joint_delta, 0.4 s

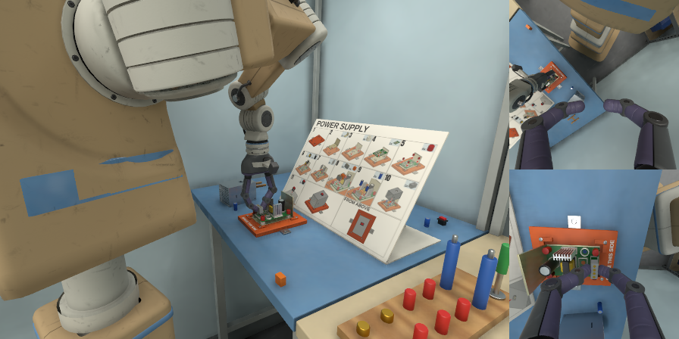R joints 104 -10 -124 76 -58 20 21, 400 -44 58, 0 -1 -100, -92 38 0, 6, tips 0 -11 146, 0 11 146. L joints 149 17 -94 109 -84 56 123, 264 140 379, 0 0 -100, -51 86 0, 25, tips 0 21 130, 0 -20 130. Torso joints 538. Base. Camera -116 -484 350, 72 64 -27, 65 -76 -3

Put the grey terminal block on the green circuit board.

R493497496493503498495494t500508497i500488495 L500500500500500500500499t500501500i500500500 B500500500
